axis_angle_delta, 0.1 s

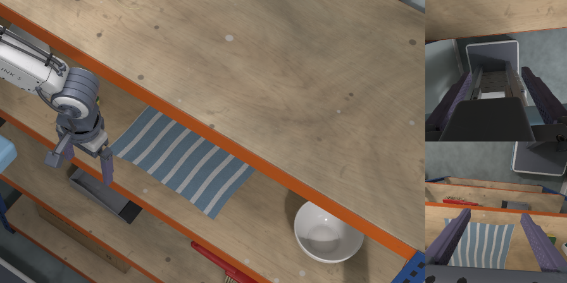R 386 -440 1250, 0 0 -100, 0 100 0, 80. L 436 -57 1165, 0 0 -100, 0 -100 0, 80. Camera -61 -917 2434, 46 23 -86, 55 -84 7

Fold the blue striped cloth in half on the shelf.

right position: 0.0 0.0 -2.3
left position: 0.0 0.0 -2.4
